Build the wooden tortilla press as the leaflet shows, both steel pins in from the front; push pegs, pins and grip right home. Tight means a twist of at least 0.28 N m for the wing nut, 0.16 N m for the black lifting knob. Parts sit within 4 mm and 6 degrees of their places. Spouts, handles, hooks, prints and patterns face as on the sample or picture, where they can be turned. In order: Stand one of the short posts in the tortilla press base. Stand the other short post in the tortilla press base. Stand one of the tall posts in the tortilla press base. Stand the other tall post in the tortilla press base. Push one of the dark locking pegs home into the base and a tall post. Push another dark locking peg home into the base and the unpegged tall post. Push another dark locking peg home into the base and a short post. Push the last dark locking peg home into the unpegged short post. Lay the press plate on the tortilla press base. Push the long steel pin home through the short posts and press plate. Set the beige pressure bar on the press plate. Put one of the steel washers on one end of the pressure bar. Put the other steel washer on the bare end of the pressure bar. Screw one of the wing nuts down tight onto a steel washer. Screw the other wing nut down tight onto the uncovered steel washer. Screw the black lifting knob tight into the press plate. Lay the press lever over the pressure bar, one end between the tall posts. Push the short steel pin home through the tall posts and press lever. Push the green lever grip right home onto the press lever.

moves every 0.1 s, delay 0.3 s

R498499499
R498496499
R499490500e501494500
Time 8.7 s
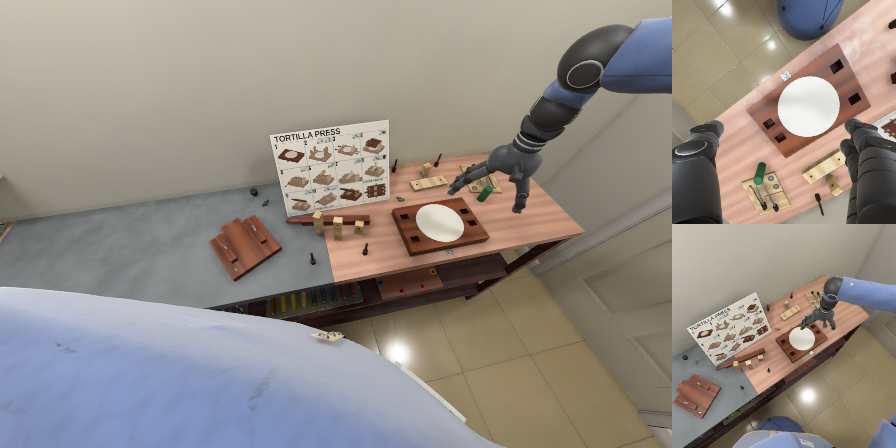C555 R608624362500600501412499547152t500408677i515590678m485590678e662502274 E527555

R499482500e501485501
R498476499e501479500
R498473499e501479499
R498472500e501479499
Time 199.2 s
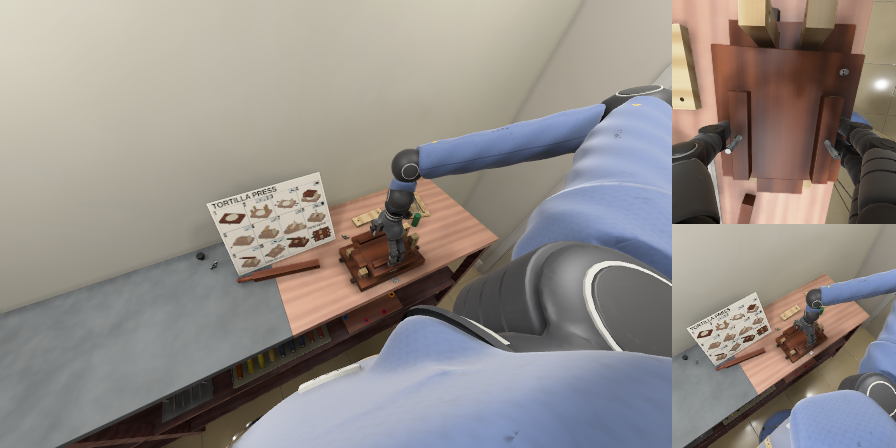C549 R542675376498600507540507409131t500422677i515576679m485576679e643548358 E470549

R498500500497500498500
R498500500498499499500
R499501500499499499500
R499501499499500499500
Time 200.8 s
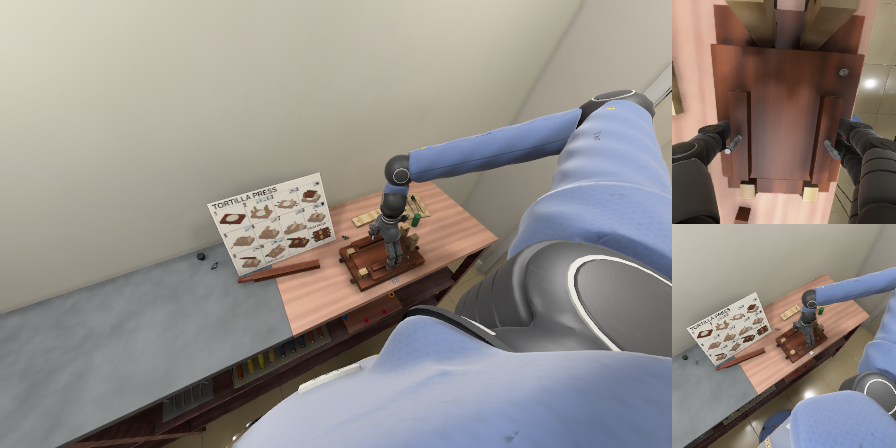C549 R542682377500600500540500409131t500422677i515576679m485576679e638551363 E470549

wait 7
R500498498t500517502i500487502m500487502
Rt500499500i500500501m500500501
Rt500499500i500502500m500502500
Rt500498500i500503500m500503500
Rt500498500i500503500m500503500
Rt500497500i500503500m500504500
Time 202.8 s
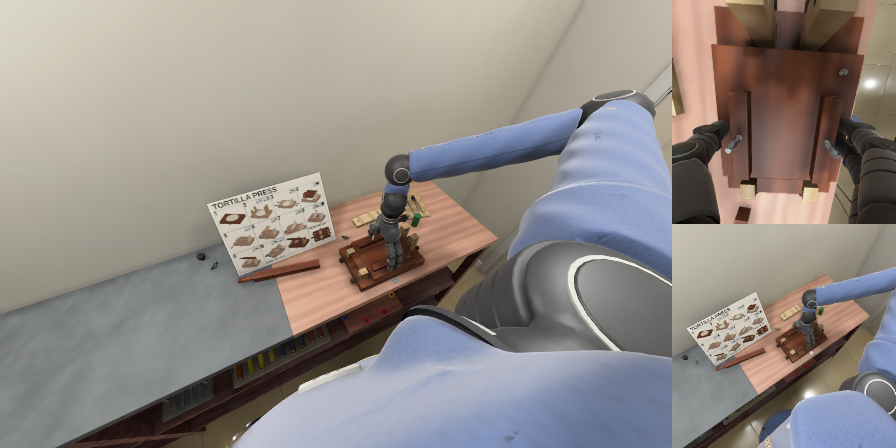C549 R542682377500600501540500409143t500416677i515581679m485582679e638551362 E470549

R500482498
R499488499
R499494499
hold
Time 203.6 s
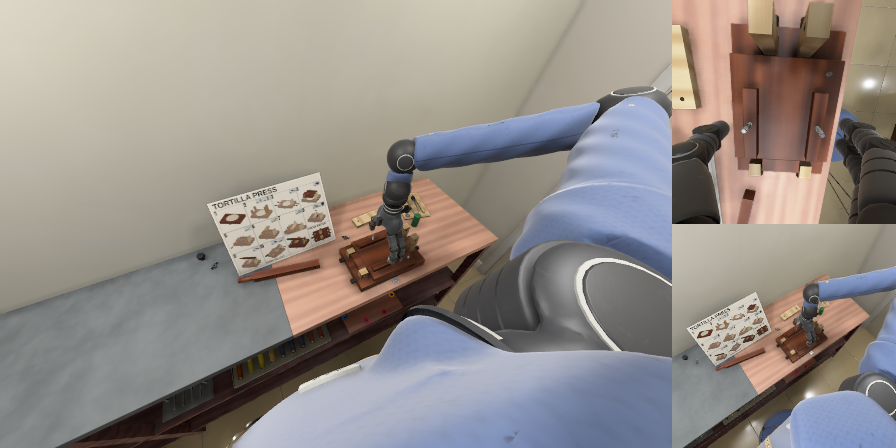C549 R542670377500600501540501409144t500416677i515582679m485583679e641549360 E470549

B499489500
B498484500
B497480500
B496477500
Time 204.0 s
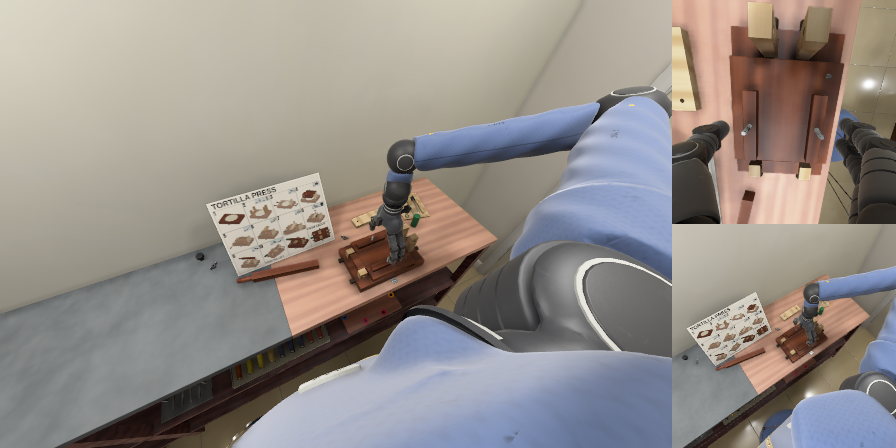C549 R542670377500600501540501409144t500416677i515582679m485583679e641549360 E470549

B496474500
B496471500
B495468500
B494465500
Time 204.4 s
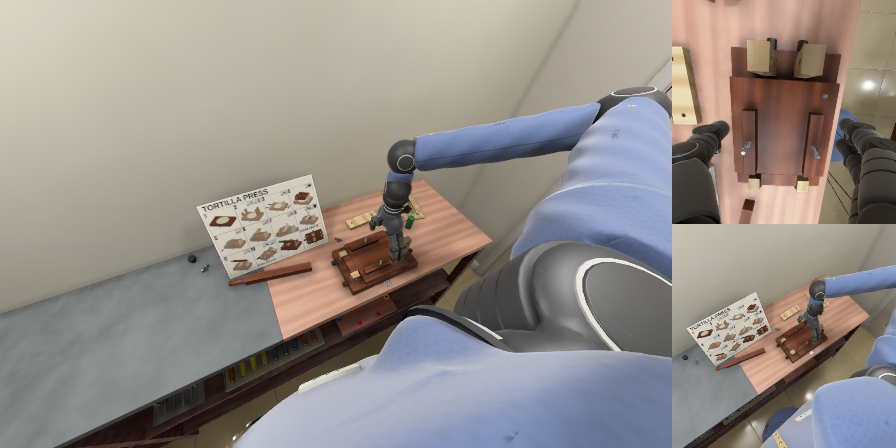C549 R542671377500600501540500409144t500416677i515582679m485583679e643549360 E470549

B494463500
B494461500
B494460500
B494458500
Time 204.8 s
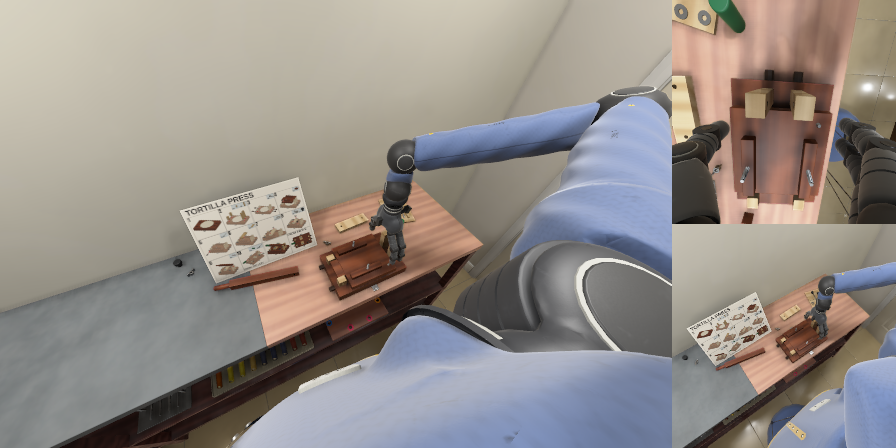C549 R542670377500600501540500409144t500416677i515582679m485583679e641549360 E470549

B494457500
B493456500
B493456500
B494457500
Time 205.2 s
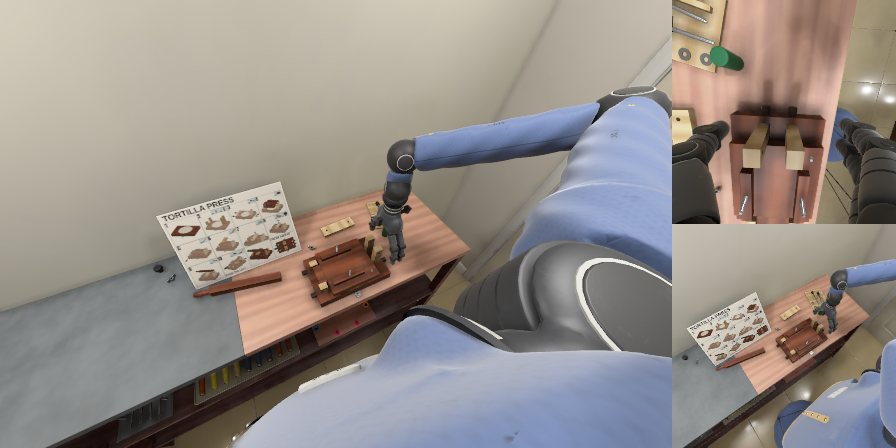C549 R542670377500600501540501409144t500416677i515582679m485583679e641549360 E470549

B494457500
B494459500
B494460500
B494461500
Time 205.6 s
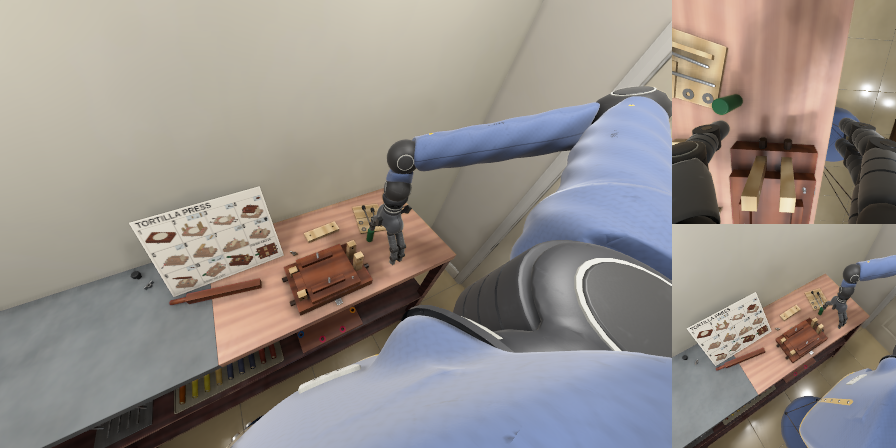C549 R542670377500600501540501409144t500416677i515582679m485583679e641549360 E470549

B494463500
B495466500
B495468499
B495471499
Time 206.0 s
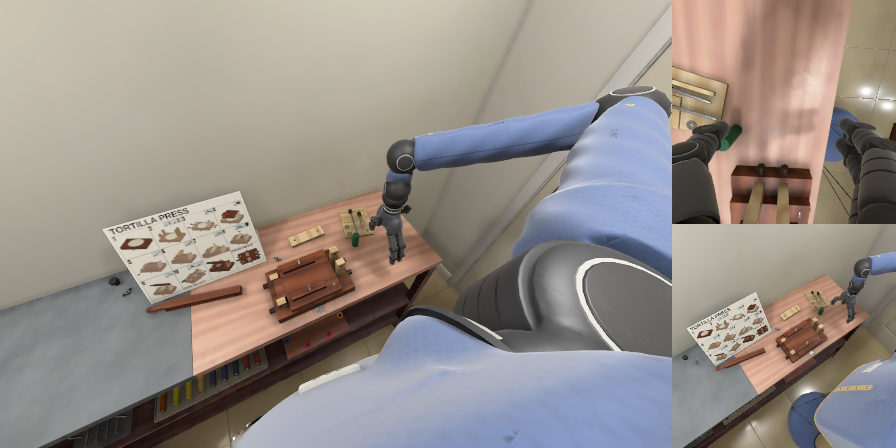C549 R542670376500600501540500409144t500416677i515582679m485583679e641549360 E470549

B496475500
B497478500
B497481500
B498485500
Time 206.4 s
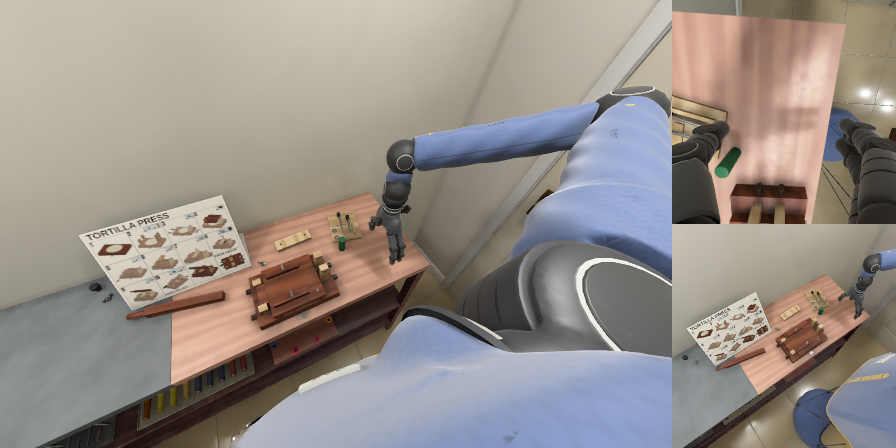C549 R541670376500600501540500409144t500416677i515582679m485583679e640549360 E470549

B499489500
B499493500
B499497500
hold
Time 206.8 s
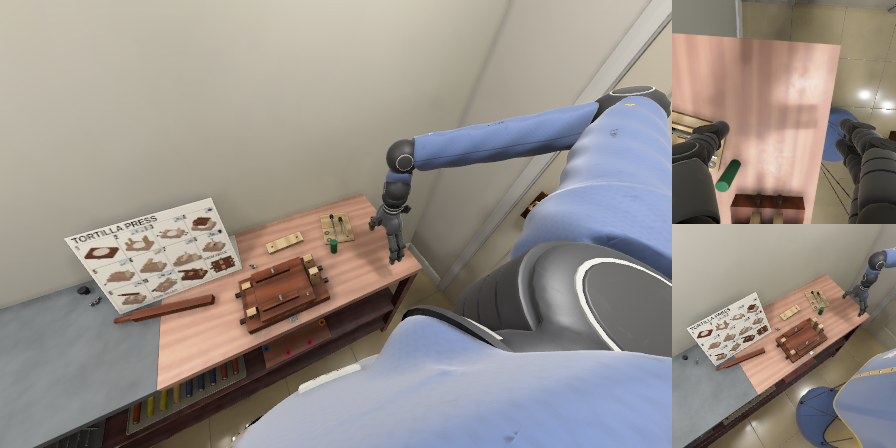C549 R541670376500600501540501409144t500416677i515582679m485583679e640549360 E470549

hold
hold
hold
R493501505501494500500t500503500i500499500m500499500
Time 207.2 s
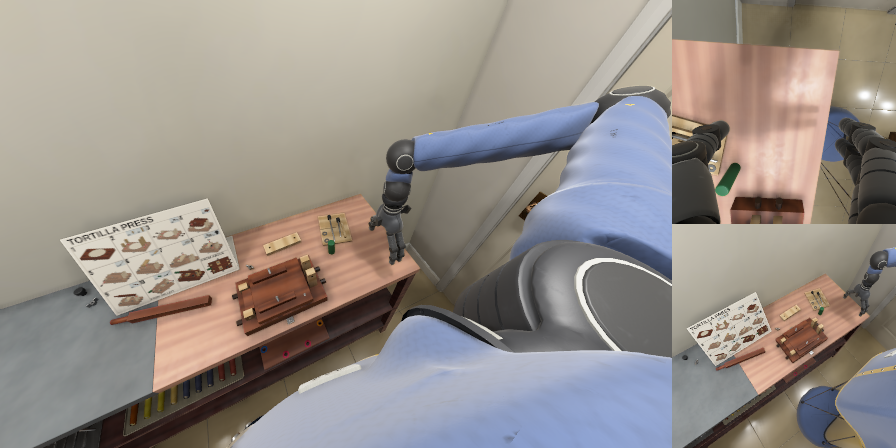C549 R541670376500600501540500409144t500416677i515582679m485583679e640549360 E470549

R485502511501487500500t500511500i500490500m500490500
R481503515502483500500t500512500i500489500m500489500
R480503516502482500500i500490499m500490499
R480503516502482500500t500505499i500490499m500490499
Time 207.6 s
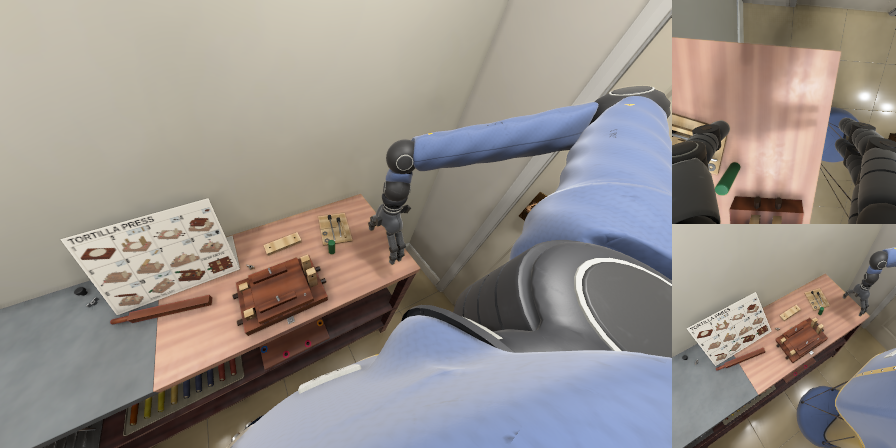C549 R540671378500600501544501410143t500417677i515582679m485583679e639549362 E470549

R480503515502482501500t500504500i500490500m500489500
R480503515503482501500t500505500i500488500m500488500e484499513
R480503515503482500500t500507500i500488500m500488500e481497514
R479503516503481500500t500508500i500488500m500488500
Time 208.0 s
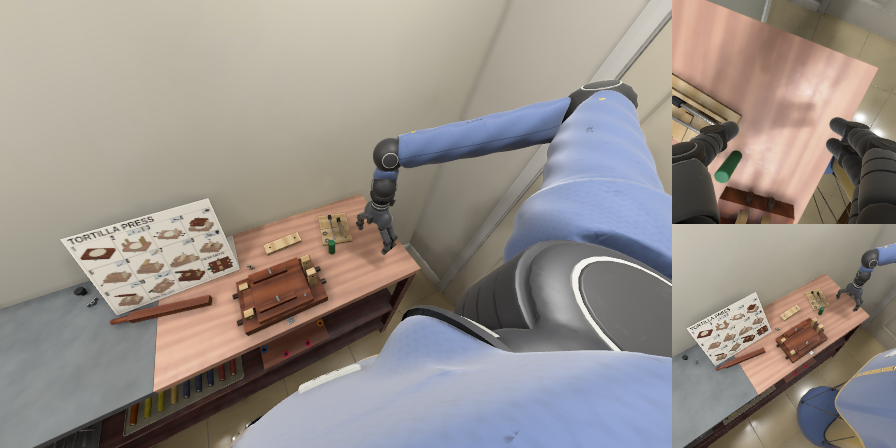C549 R532673385500600503566503425117t500429677i515568678m485568678e631548369 E470549

R479503516502481500500t500509500i500488500m500488500
R480503517502482499500t500509500i500488500m500488500
R479504516503482499500t500509500i500488500m500488500
R480504516503482500500t500509500i500488500m500488500
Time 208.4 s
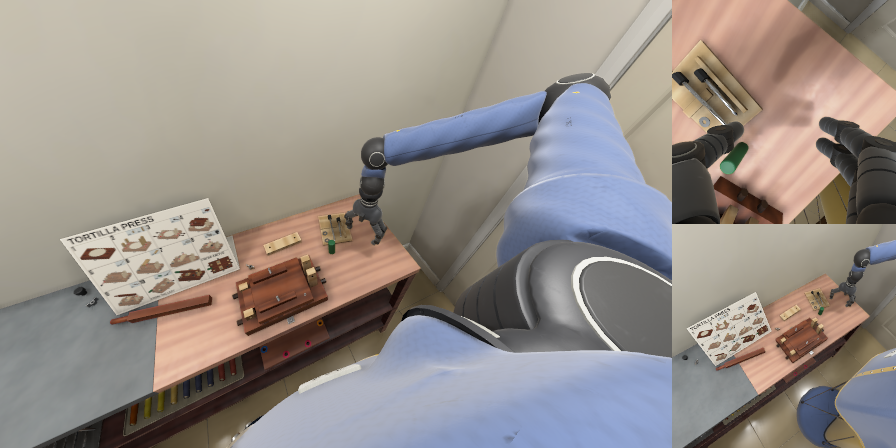C549 R523675393499600507585505448095t500436677i515554678m485554678e622547375 E470549

R480503516503482499500t500511500i500488500m500488500e482499510
R480503515503482499500t500512500i500488500m500488500e480497511
R479503516503482499500t500512500i500488500m500488500
R480503516503482499500t500512500i500494500m500494500
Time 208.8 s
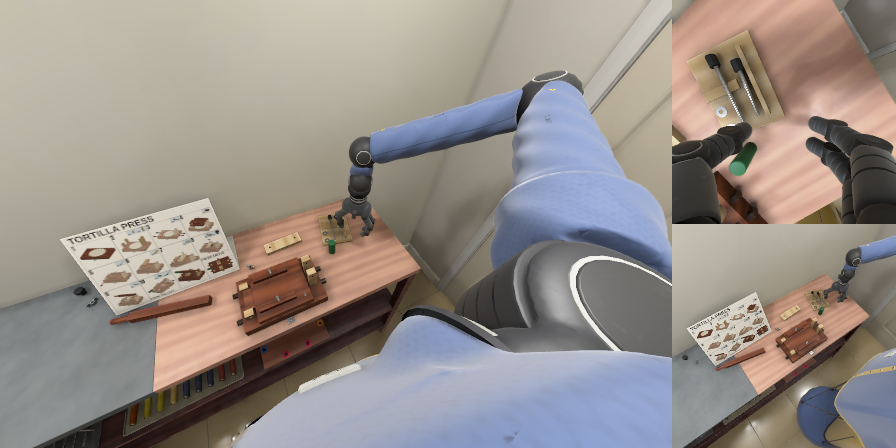C549 R514677401498600509596505474069t500448677i515539678m485539678e614548381 E470549

R480503516503482499500t500512500i500494500m500495500
R480503516503482499500t500512500i500496500m500496500
R479503516503482498500t500503499i500497499m500497499
R480503516503482498500t500511496i500489497m500489497
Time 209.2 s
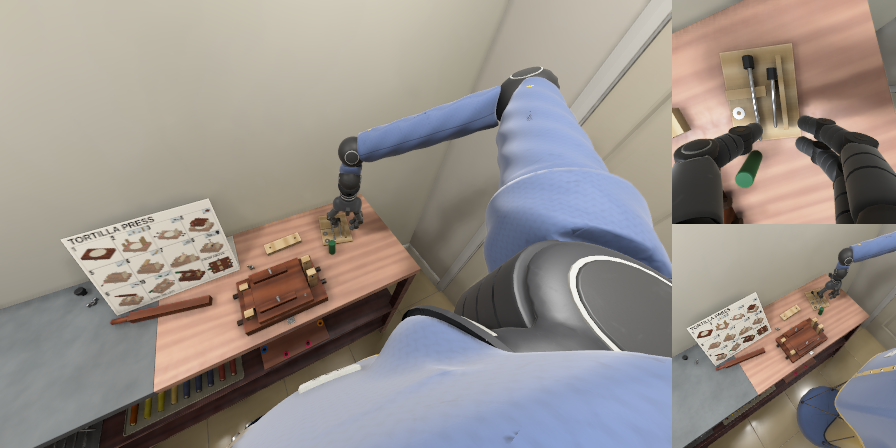C549 R505680409497599512600503502041t500462677i515526678m485526678e604547386 E470549

R480503515503482498500t500503500i500499500m500499500
R480504515503482498500t500511497i500493498m500493498e480500507
R481504515503483498500t500498502i500504501m500504501e480500507
R483503514503485498500t500503500i500498500m500498500e482501506
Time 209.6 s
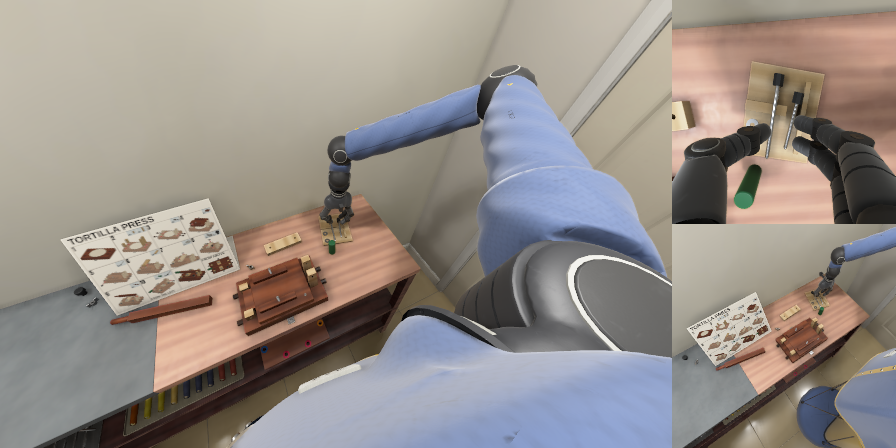C549 R497682417496599515595499530025t500473675i515520677m485521677e595547390 E470549

R485502511503488499500t500497502i500505501m500505501e485501505
R489505508502491499500i500503501m500503501e488504504
R493504506502493499500
R496503503501496500500
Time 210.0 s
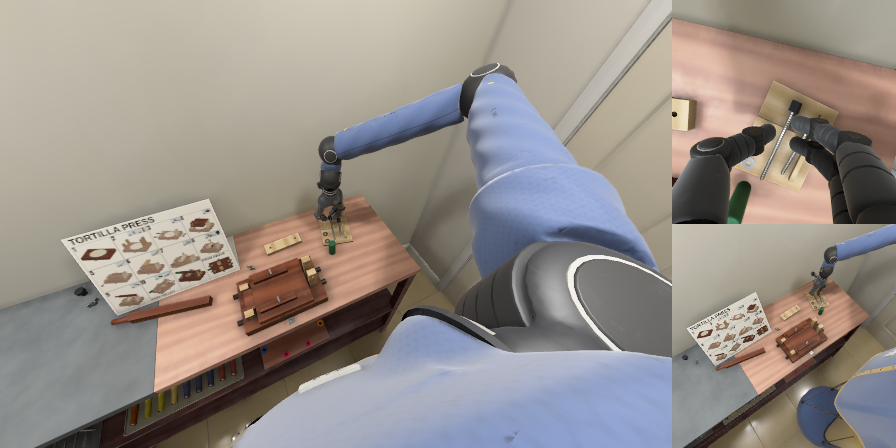C549 R488685425496598518584494554018t500478675i515518677m485519677e586547393 E470549

R499501499
Ri500501500
hold
R499500498
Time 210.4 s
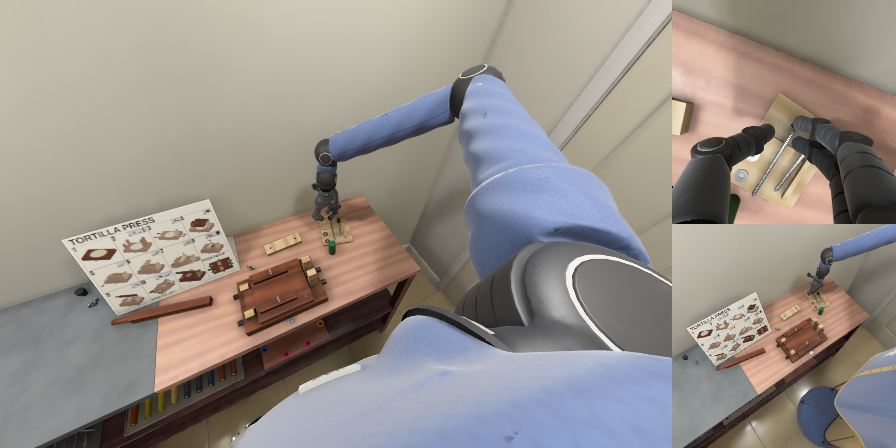C549 R485688428495598519578492562022t500477676i515521678m485521678e582548394 E470549

R497506497500501500500
R496512497500502500500
R496510501501502500500
R497505506
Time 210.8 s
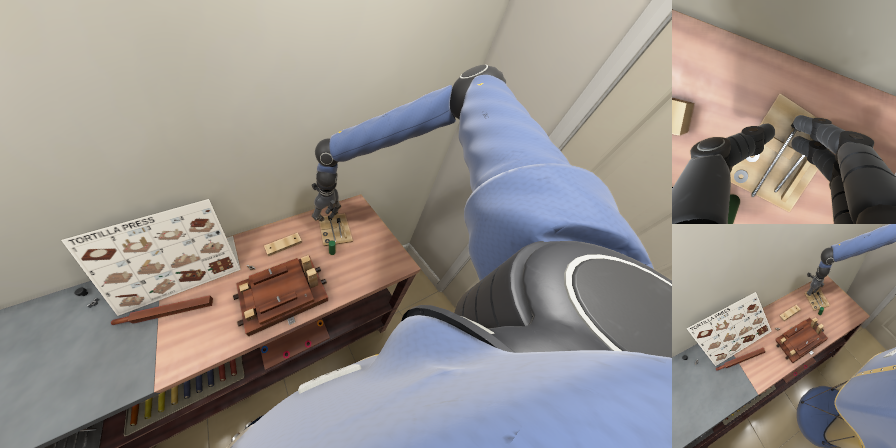C549 R485688428495598519578492562022t500477676i515522678m485521678e582548394 E470549

R498500510
R498500513500500500500
R497500514m500502501
R497499512
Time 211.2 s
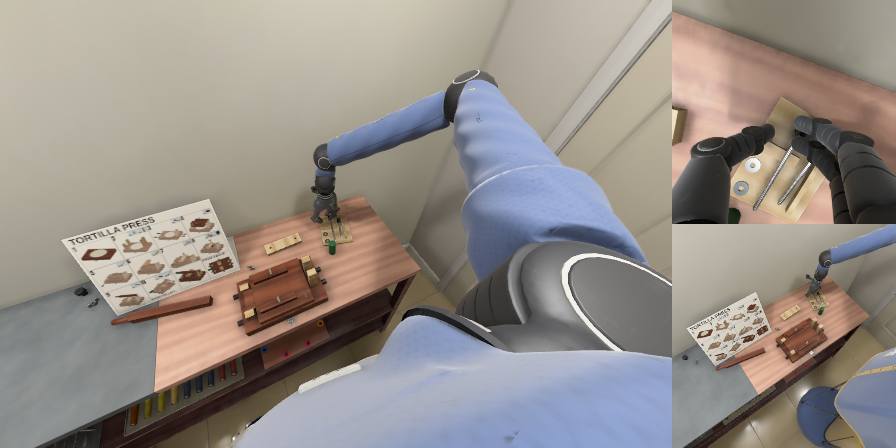C549 R484692429495598520579492560022t500477676i515522678m485521677e579551395 E470549

R498499508m500504502
hold
R500496499
R501493500500500501500m500505502
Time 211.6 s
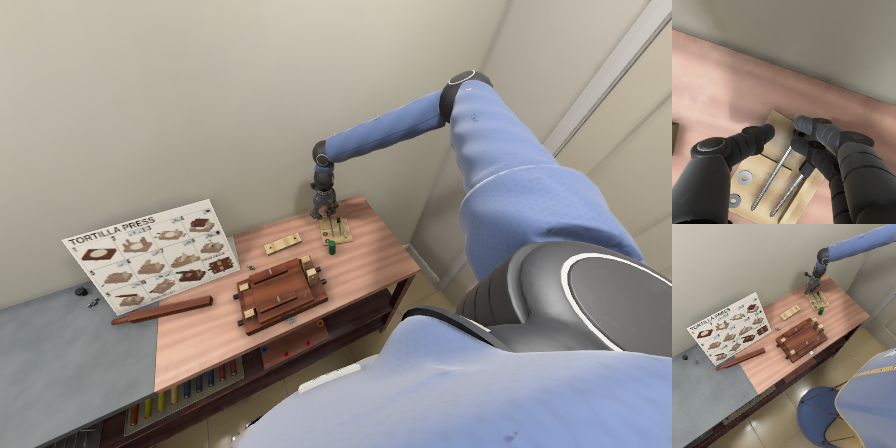C549 R483692435496598519579492560022t500477676i515522678m485520677e577551396 E470549

R505494507498499503500m500502501
R510496515496499505500
R512498519495499505500m500499500
R510499517496499505500
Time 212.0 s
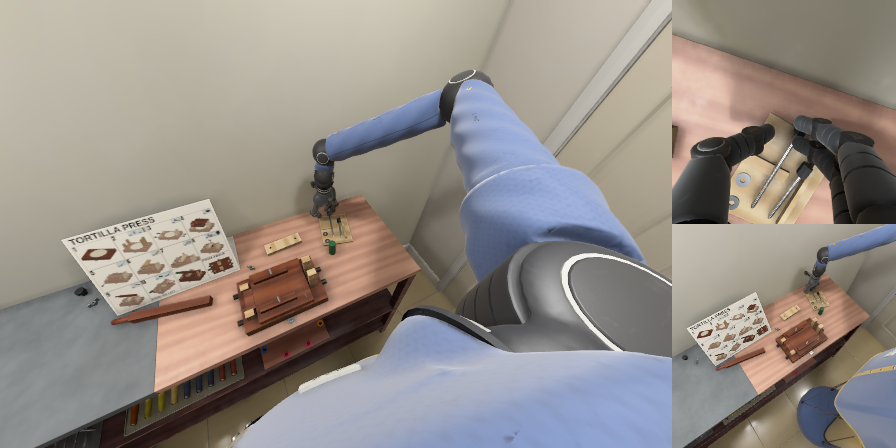C549 R483691436495598519579492560023t500477676i515522678m485523679e578551396 E470549

R505499509m500499499
Rm500499499
hold
R499498498500500500500
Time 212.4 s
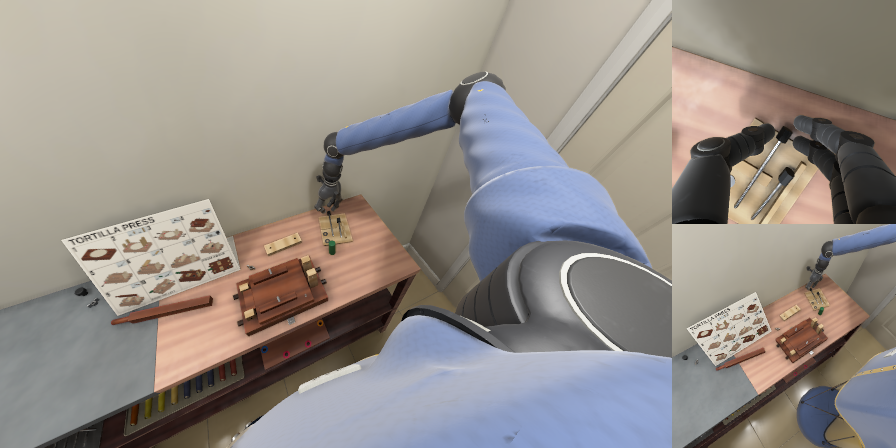C549 R487691444488598513578502562023t500477676i515522678m485523679e584552394 E470549

hold
R500499499
R499504499501501497500e487501504
R498509499501502494500
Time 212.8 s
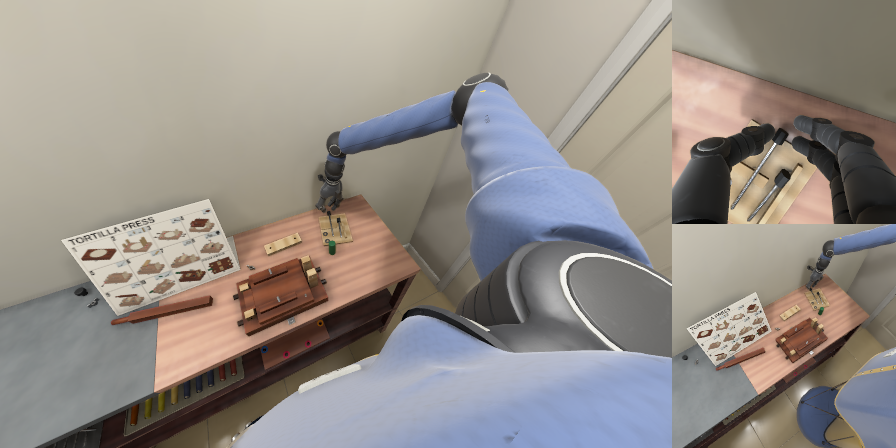C549 R488691444487598512578503562023t500477676i515522678m485522678e585552393 E470549

R496510499501502494500
R497508499502502494500t500503500i500496500m500497500
R500505496t500506498i500495499m500495499
R500501494t500502500i500497500m500497500
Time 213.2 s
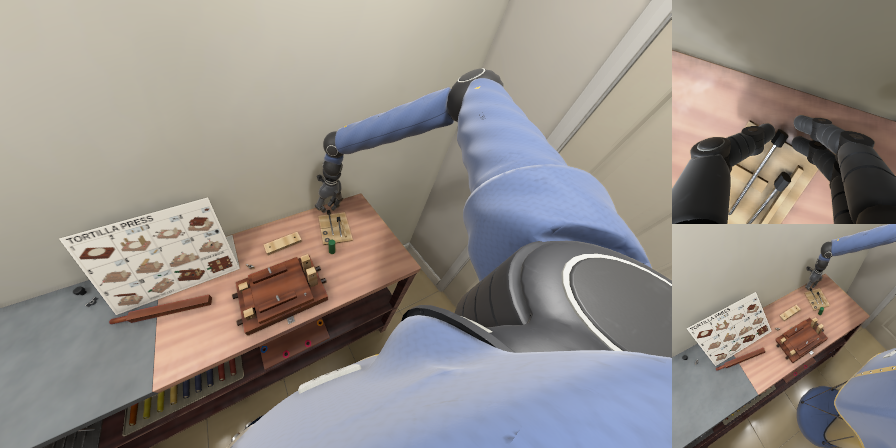C549 R487691445491599513579499561023t500477676i515522678m485522678e580550395 E470549

R501499496t500507498i500494498m500494498
Rt500515494i500488495m500488495
Rt500516493i500488495m500487495
Rt500514494i500491497m500486495
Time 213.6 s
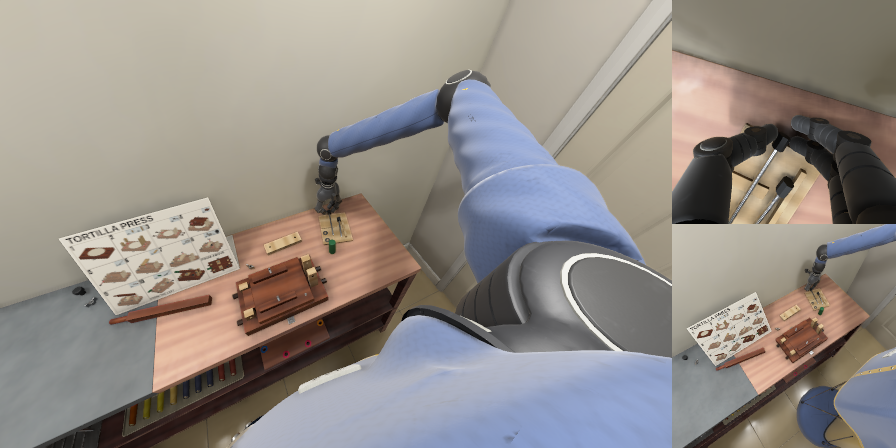C549 R487695444497599515580494559015t500481675i515518678m485518678e576551396 E470549

Rt500506498i500500501m500489496
Ri500502502m500487496
Rt500506498i500501501
Rt500507498
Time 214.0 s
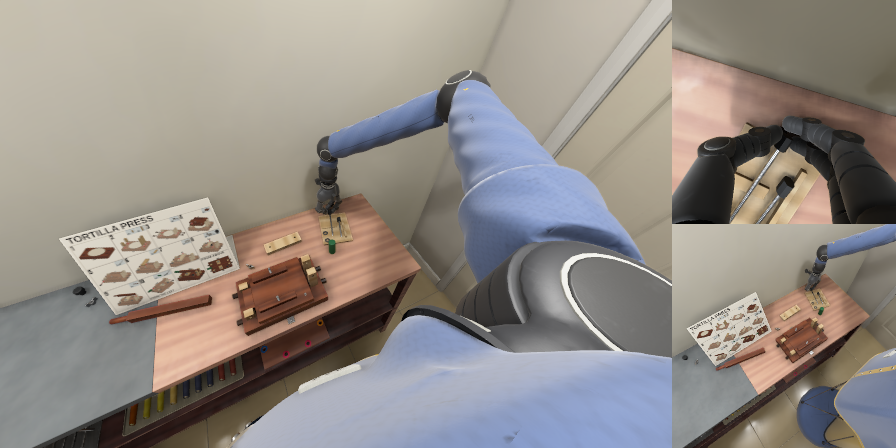C549 R487695444497599515580494559003t500487673i515506673m485518677e575551396 E470549

hold
hold
Rt500509497i500498500m500486495
hold
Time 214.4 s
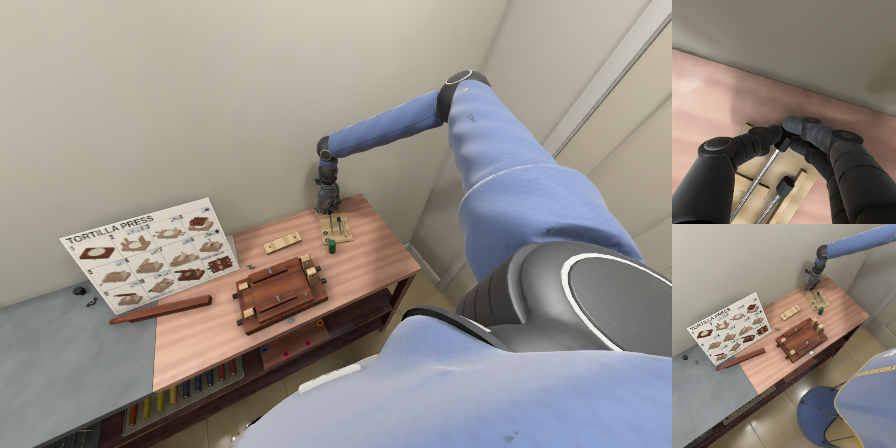C549 R487695444497599515580494559004t500486674i515508674m485518678e576551396 E470549

hold
R501499499
hold
Rm500485495
Rt500512495i500497499m500482494
R500495498500501500500t500516493i500494497m500479492
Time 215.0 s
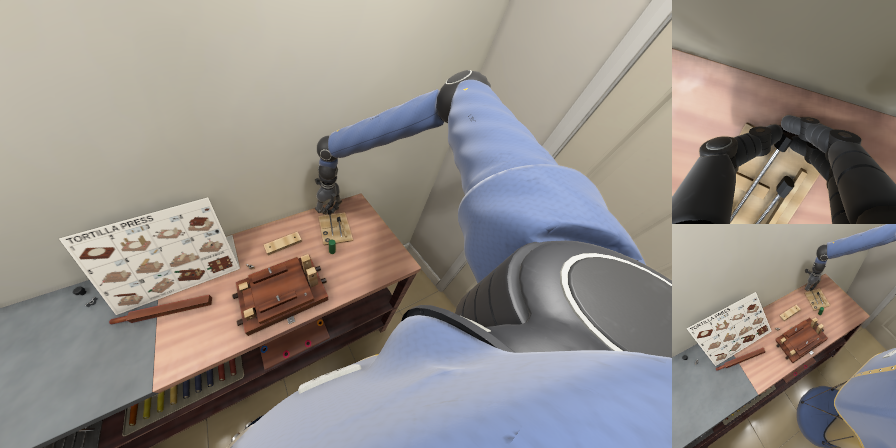C549 R487695444497599515580494559003t500487675i515506674m485518678e576551396 E470549

R501489498500503500500t500519491i500492496m500477490
R504486499499508500500t500513494i500498499m500480492
R508487498498515499500t500507497i500504502m500483494
R512488498498522499500t500509496i500503501m500482493
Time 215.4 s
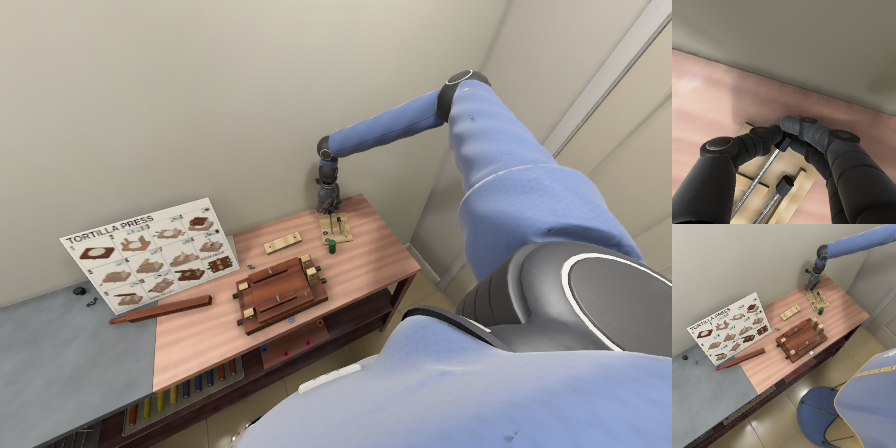C549 R487694444497599515581494559001t500487675i515503673m485518678e576551396 E470549

R516488498498528499500t500512495i500499500m500480492
R518489498499532499500t500515493i500496498m500478491
R519493498499532498500t500518491i500494497m500476489e503504499
R519496497499532498500t500520490i500493497m500473488e500503500
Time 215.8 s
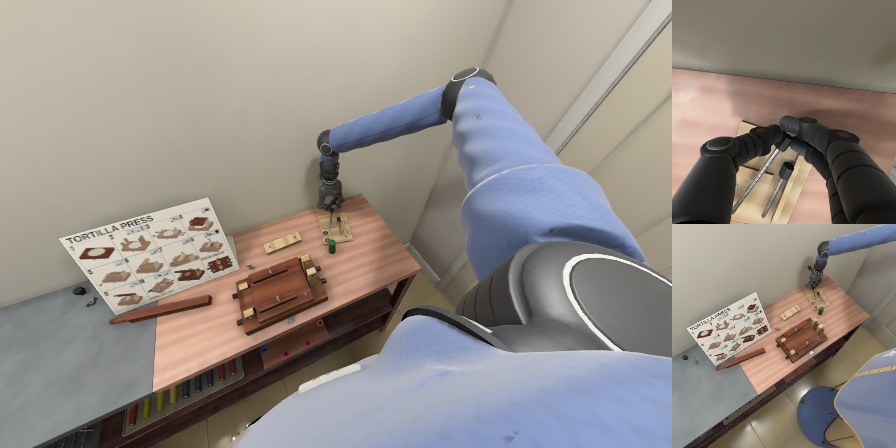C549 R491689443500599513592495540001t500487675i515504674m485518679e578550395 E470549

R517498497500532498500t500523488i500492496m500471486
R517500498501533497500
R518503498501532497500t500523488i500493496m500469486
R518505498501531497500
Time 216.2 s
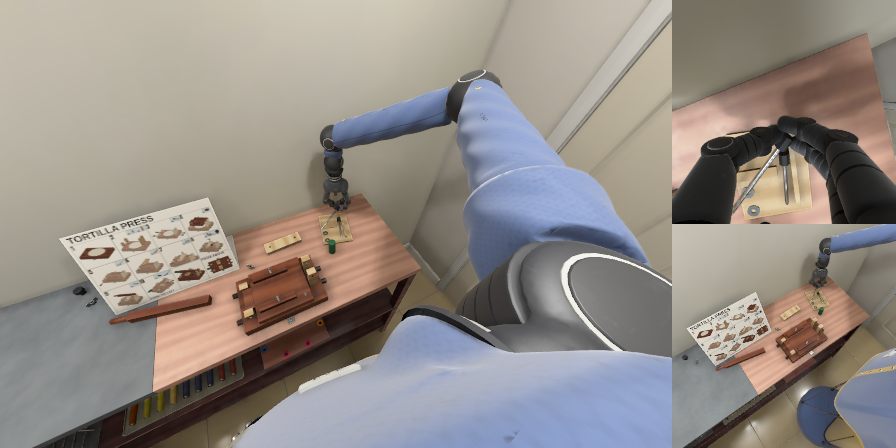C549 R500687443507599509599494492000t500488675i515500672m485518679e581551394 E470549

R517507498502530497500
R513508497502524497500
R510508498502516498500
R505505499501509499500
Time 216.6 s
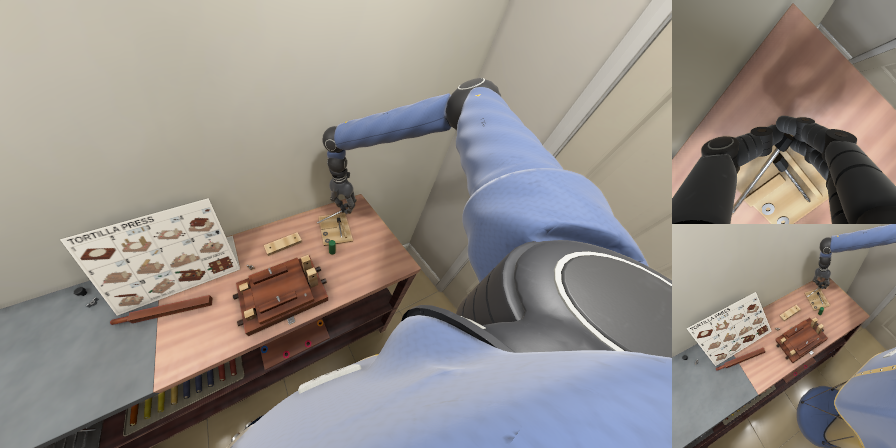C549 R507689442513599506586492450000t500488675i515499672m485518679e582555394 E470549

R501502498500504499500
R499499498
hold
hold
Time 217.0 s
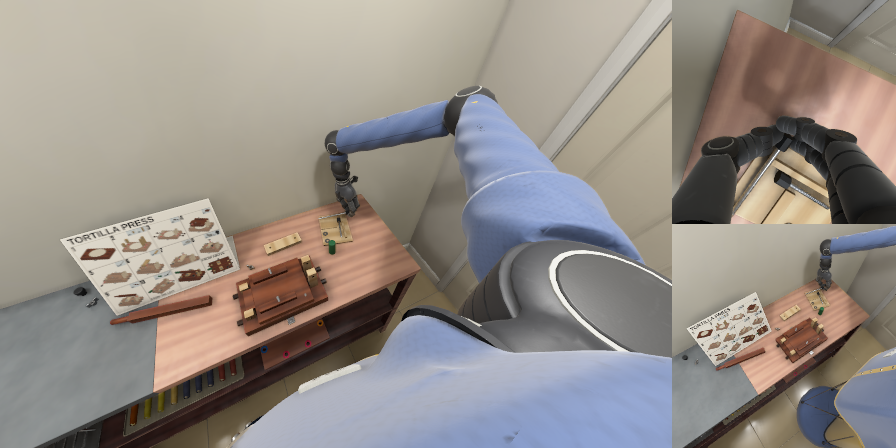C549 R513694442518598503565490424000t500488675i515499672m485518679e582559394 E470549

R499502500501499502500
R497505501501499503500
R498503500500499502500e499501500
hold
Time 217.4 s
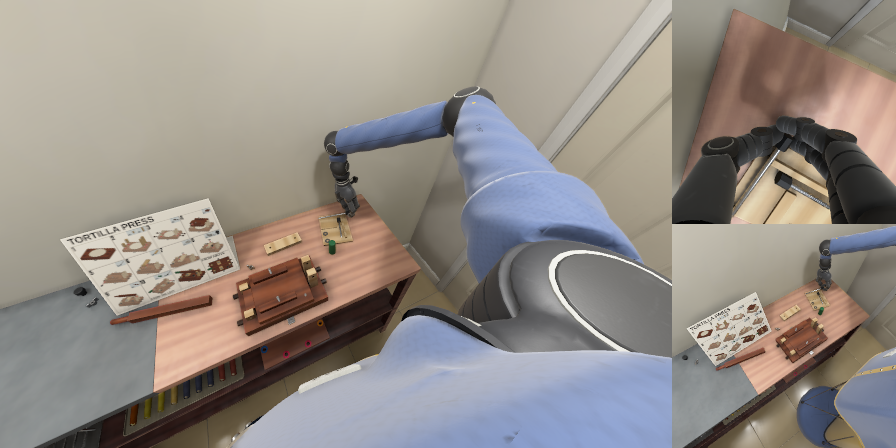C549 R513694442518598503564490424000t500488675i515499672m485518679e582559394 E470549

hold
Rt500522489m500468485
R500498499
hold
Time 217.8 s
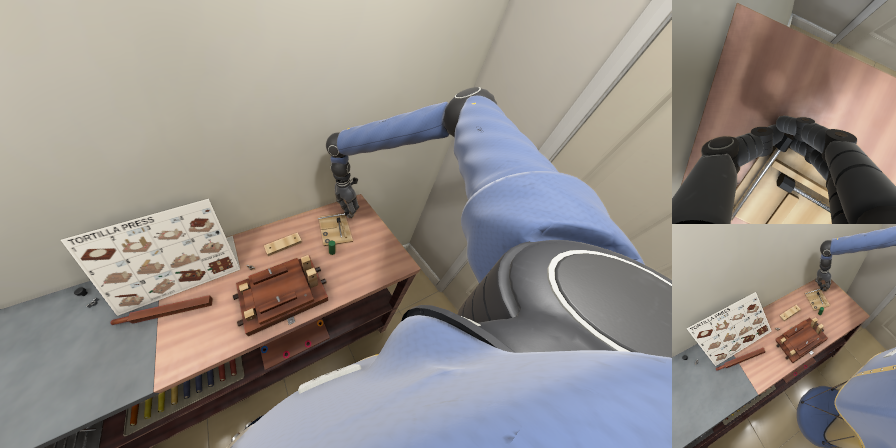C549 R512696443516599503565492425000t500489675i515499672m485518679e582560394 E470549

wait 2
Rt500519491i500494497m500472488
Rt500508497i500497499m500488496
Rt500499500i500501500m500501500
Rt500498500i500502500m500502500
Rt500497500i500503500m500503500
